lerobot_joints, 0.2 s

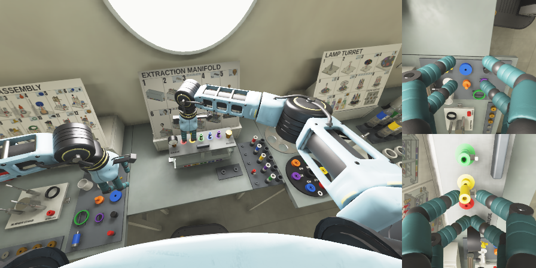R joints 74 11 -88 75 -102 81 58, 489 19 185, -1 8 -100, -99 -10 0, 16, tips 19 -16 131, 19 16 131, -19 8 128, -19 -4 127. L joints 105 75 -124 140 -102 75 -108, 317 244 220, 0 0 -100, -99 -12 0, 32, tips 19 24 131, 19 -24 131, -19 -24 131, -19 23 131. Torso joints 828. Base. Head -5 55. Camera 126 -5 717, 57 -5 -82, -9 -100 0
{"right_j1.pos": 74.0, "right_j2.pos": 11.2, "right_j3.pos": -88.2, "right_j4.pos": 75.3, "right_j5.pos": -102.3, "right_j6.pos": 80.6, "right_j7.pos": 58.3, "right_grip.pos": 14, "right_thumb_x.pos": 18.7, "right_thumb_y.pos": -16.3, "right_thumb_z.pos": 130.8, "right_index_x.pos": 18.6, "right_index_y.pos": 15.7, "right_index_z.pos": 131.0, "right_middle_x.pos": -18.6, "right_middle_y.pos": 7.7, "right_middle_z.pos": 127.9, "right_ring_x.pos": -18.6, "right_ring_y.pos": -3.8, "right_ring_z.pos": 127.3, "left_j1.pos": 105.5, "left_j2.pos": 75.5, "left_j3.pos": -123.7, "left_j4.pos": 139.7, "left_j5.pos": -102.2, "left_j6.pos": 74.8, "left_j7.pos": -108.2, "left_grip.pos": 29, "left_thumb_x.pos": 19.1, "left_thumb_y.pos": 23.9, "left_thumb_z.pos": 131.1, "left_index_x.pos": 18.6, "left_index_y.pos": -24.1, "left_index_z.pos": 131.1, "left_middle_x.pos": -18.6, "left_middle_y.pos": -23.6, "left_middle_z.pos": 130.8, "left_ring_x.pos": -18.6, "left_ring_y.pos": 23.5, "left_ring_z.pos": 130.7, "t1.pos": 827.8, "forward.pos": 0.0, "left.pos": 0.0, "turn_left.pos": 0.0, "pan.pos": -5.1, "tilt.pos": 55.1}

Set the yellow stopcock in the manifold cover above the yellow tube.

{"right_j1.pos": 73.8, "right_j2.pos": 10.0, "right_j3.pos": -88.6, "right_j4.pos": 73.0, "right_j5.pos": -101.4, "right_j6.pos": 81.3, "right_j7.pos": 53.8, "right_grip.pos": 1, "right_thumb_x.pos": 18.7, "right_thumb_y.pos": -3.6, "right_thumb_z.pos": 125.9, "right_index_x.pos": 18.6, "right_index_y.pos": -4.8, "right_index_z.pos": 122.2, "right_middle_x.pos": -18.6, "right_middle_y.pos": -1.9, "right_middle_z.pos": 123.2, "right_ring_x.pos": -18.6, "right_ring_y.pos": 4.9, "right_ring_z.pos": 122.7, "left_j1.pos": 105.5, "left_j2.pos": 75.5, "left_j3.pos": -123.7, "left_j4.pos": 139.6, "left_j5.pos": -102.2, "left_j6.pos": 74.8, "left_j7.pos": -108.3, "left_grip.pos": 28, "left_thumb_x.pos": 19.1, "left_thumb_y.pos": 23.9, "left_thumb_z.pos": 131.1, "left_index_x.pos": 18.6, "left_index_y.pos": -23.9, "left_index_z.pos": 131.1, "left_middle_x.pos": -18.6, "left_middle_y.pos": -23.2, "left_middle_z.pos": 130.8, "left_ring_x.pos": -18.6, "left_ring_y.pos": 23.7, "left_ring_z.pos": 130.7, "t1.pos": 827.8, "forward.pos": 0.2, "left.pos": 0.0, "turn_left.pos": 0.0, "pan.pos": -5.3, "tilt.pos": 55.0}
